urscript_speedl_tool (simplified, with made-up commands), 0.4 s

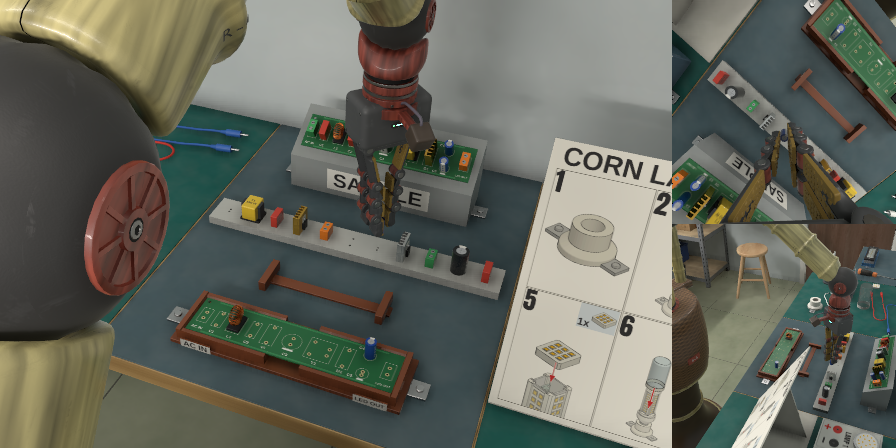R 71 578 738, 0 100 0, -91 0 -42, 11. Camera 1520, 1 63 78, 100 -2 0

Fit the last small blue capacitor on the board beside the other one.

speedl(in_tool([0.179, 0.111, -0.028, 0.00, 0.00, 0.00]), a=5)
rq_move(239)
